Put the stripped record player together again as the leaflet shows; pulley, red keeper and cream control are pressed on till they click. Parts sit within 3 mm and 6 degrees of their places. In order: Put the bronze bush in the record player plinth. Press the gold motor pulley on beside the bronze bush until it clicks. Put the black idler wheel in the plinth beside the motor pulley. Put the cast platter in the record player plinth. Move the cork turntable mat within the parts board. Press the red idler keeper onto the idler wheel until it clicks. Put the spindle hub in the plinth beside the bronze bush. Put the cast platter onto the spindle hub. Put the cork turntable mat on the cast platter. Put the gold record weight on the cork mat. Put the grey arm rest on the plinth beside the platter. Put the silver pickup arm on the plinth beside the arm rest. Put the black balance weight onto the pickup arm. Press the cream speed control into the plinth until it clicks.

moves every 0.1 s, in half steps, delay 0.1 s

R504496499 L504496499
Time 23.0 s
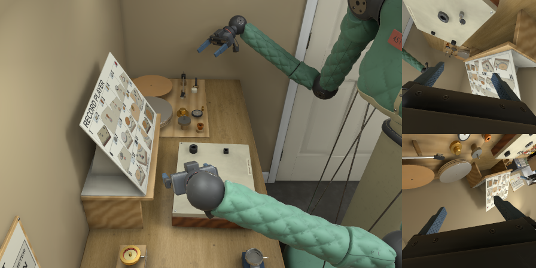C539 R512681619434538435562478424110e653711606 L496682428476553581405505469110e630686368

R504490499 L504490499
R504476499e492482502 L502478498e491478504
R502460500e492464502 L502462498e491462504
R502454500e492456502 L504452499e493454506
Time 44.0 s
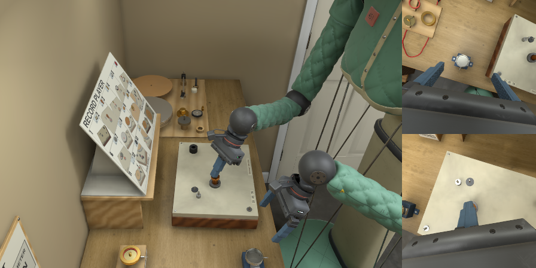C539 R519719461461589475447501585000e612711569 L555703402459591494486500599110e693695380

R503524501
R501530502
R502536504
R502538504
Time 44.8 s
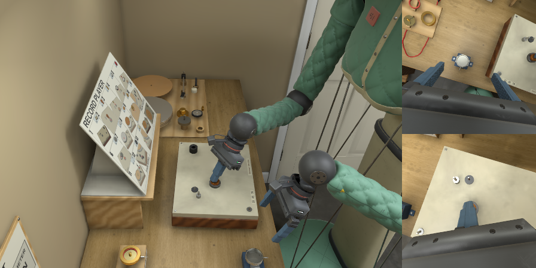C539 R519723460460588474447501585000e614711570 L555703402459591494486500599110e693696380

hold
R501540502
R501528502
R501512502
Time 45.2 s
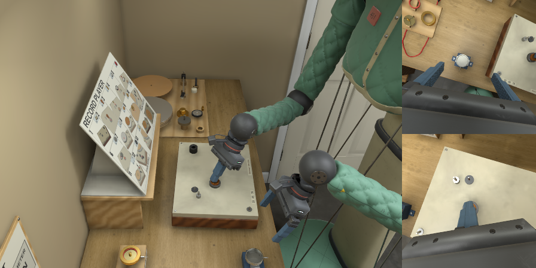C539 R519723460460588474447500585000e614711570 L555703402459591494486500599110e692696380

R501496502
R501482502
R502474504
R506478503
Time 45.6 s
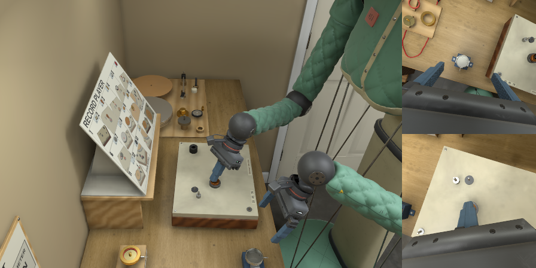C539 R518722460462589475447500585000e613711569 L554704402459591494486500599110e693696380

hold
hold
hold
hold
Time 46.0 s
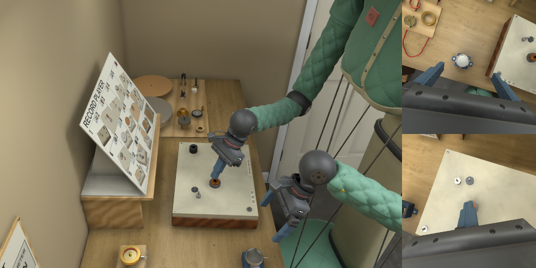C539 R519720461462589475447501585000e613711569 L555703402459591494486500599110e693696380

hold
R498482526500508500510
R497468554500516500507
R497478583501516502500
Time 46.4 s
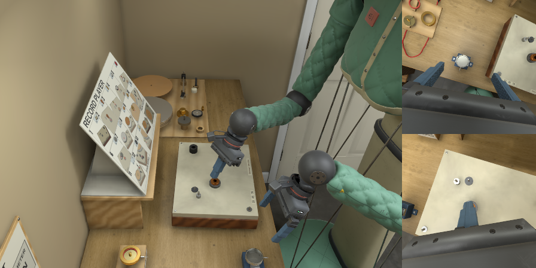C539 R519719462461589476449500586000e613711570 L555703402459591494486500599110e693696380

R495496605501516502500
R494504615500516500500e526498573
R493508613500516500506
R494510610500516500500
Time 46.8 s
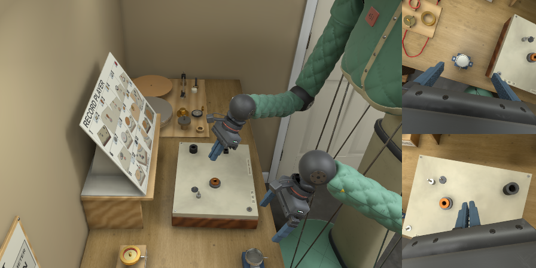C539 R517716483458589481460500592004e619711582 L555703402459591494486500599110e693696380

R494510610500516500500
R493510609501516502500
R494510610501516502500
R495510614501516502500
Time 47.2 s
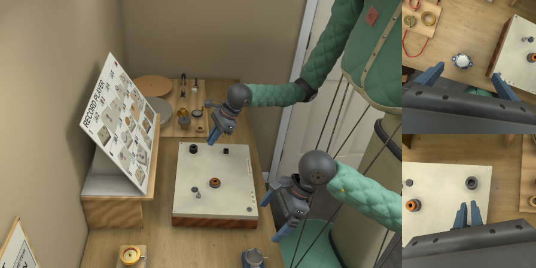C539 R515719508456589487471500596010e627710597 L555703402459591494486500599110e693696380

R495508614500516500504
R494510612500518500500
R493510613501518502500
R494510610501516502500e528478556
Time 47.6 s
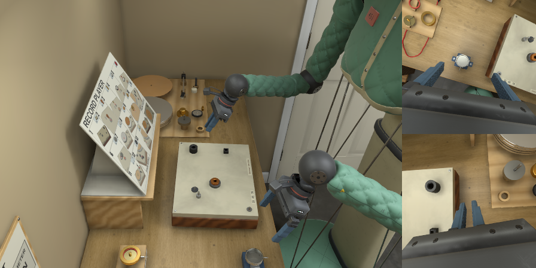C539 R514722533454589492484500599014e636706610 L555703402459591494486500599110e693696380

R494510615500516500500
R494510612500516500500
R495510614501518502505
R496510611501518502500
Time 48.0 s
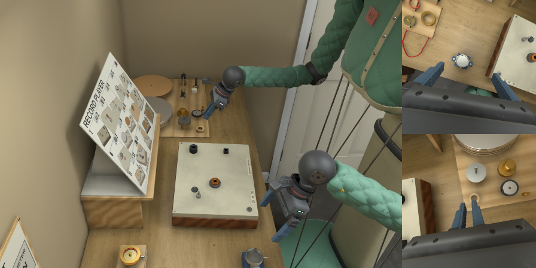C539 R512724560453588499497500600014e645700625 L555703402459591494486500599110e693695380

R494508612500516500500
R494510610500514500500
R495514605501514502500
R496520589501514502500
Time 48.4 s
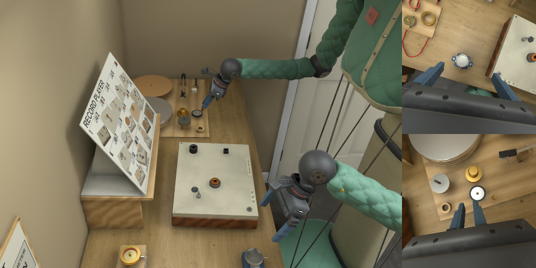C539 R511727582453588503508501600019e650696631 L555703402459591494486500599110e693695380

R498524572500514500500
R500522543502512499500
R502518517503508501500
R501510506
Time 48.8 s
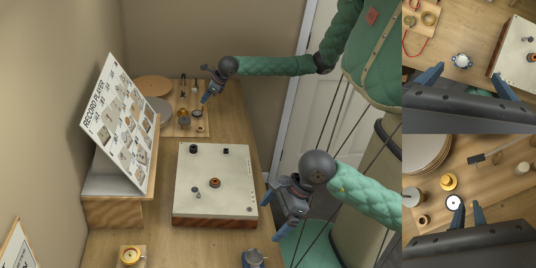C539 R510733598454588509519500598019e654695633 L555703403459591494486500599110e693695380

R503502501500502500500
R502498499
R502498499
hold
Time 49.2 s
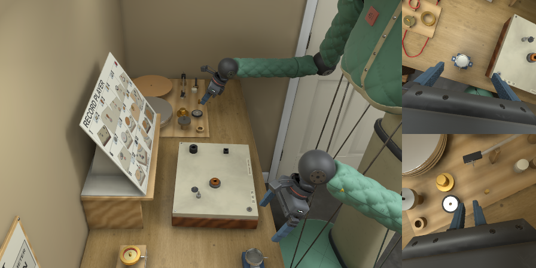C539 R510734598454588509520500598019e654695633 L555703403459591494486500599110e693695380

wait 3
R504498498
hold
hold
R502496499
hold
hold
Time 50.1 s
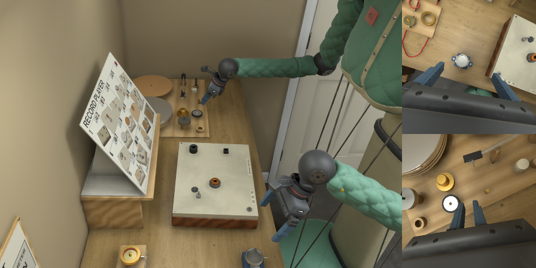C539 R510734598454588509520500598019e655695633 L555703403459591494486500599110e693695380

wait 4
R499480507500502500503
R496466518500504500507
R491476539500506500500
R486496555501506502511e492486523
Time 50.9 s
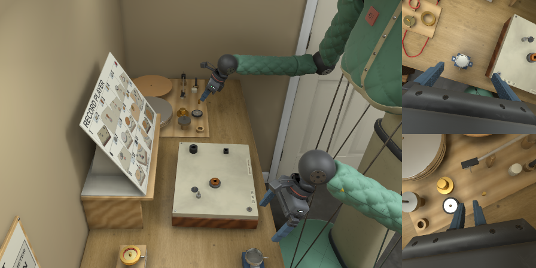C539 R509730602454588511523500597019e653694635 L555703403459591494486500599110e693695380

R485508556501504502500e494488522
R490514544498504501500
R497514524
R499510507
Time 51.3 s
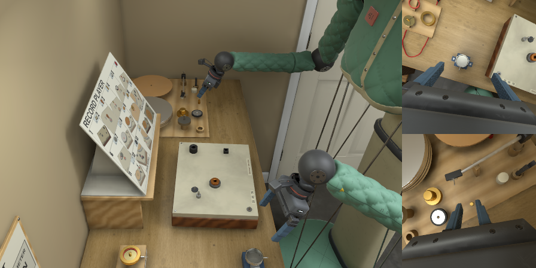C539 R506733612454588511525501597030e653692638 L555703403459591494486500599110e693696380

R501506502
hold
hold
R498514501503502501500
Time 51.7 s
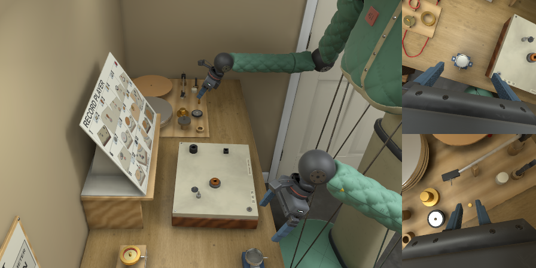C539 R506734612454588512525501597030e653692637 L555703403459591494486500599110e693696380

R492530502
R494532501
R498528501
R502522499
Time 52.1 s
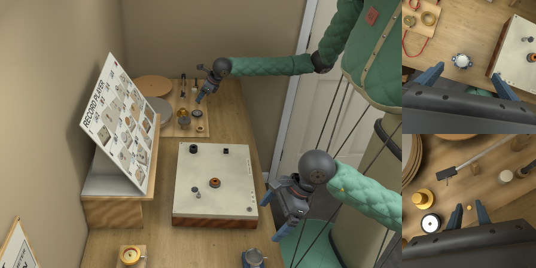C539 R505740613454588513526500596030e653694635 L555703403459591494486500599110e693696380

R502512499
R502504499
hold
hold
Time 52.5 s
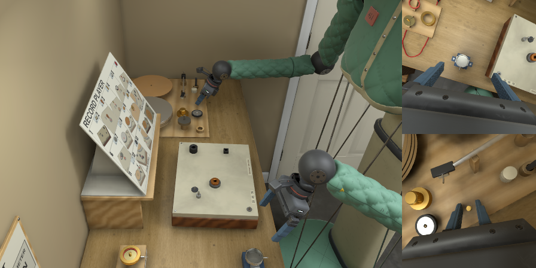C539 R504743613454588513526500596030e653695634 L555703403459591494486500599110e693696380

R502496499500500500470
hold
hold
hold
hold
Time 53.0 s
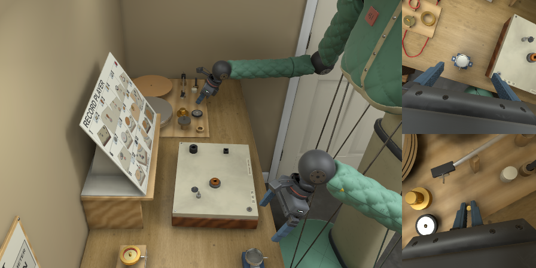C539 R504743613454588513526500596010e653695634 L555703403459591494486500599110e693696380

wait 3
R502466499500496500500
R503434496500492500500
R502416483500488500500
R501412463500484500500
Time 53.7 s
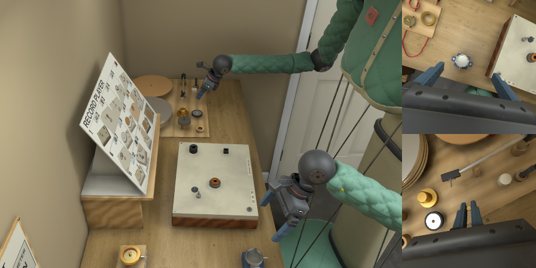C539 R504734612453588511522500598010e652693637 L555703403459591494486500599110e693696380

R500432432500484500500
R499456405500484500500
R499478392500486500500
R500486386500486500500
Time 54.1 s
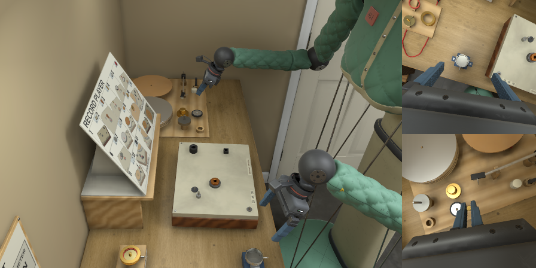C539 R504721592452588505509499600010e645693637 L555703403459591494486500599110e693696380

R500492391500486500500
R501492388498486501500
R500494391498486501500
R501494388500486500500
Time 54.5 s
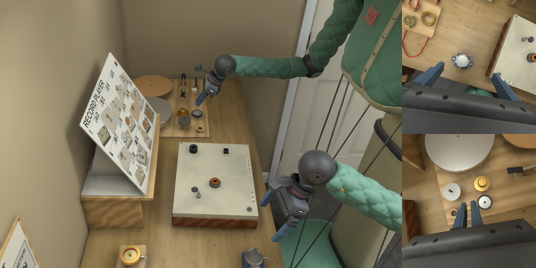C539 R504720568452588500499499600010e638699627 L555703403459591494486500599110e693696380

R499492389500486500500e454520452
R499492389500486500500
R499494389499486498500
R501494393497486499500
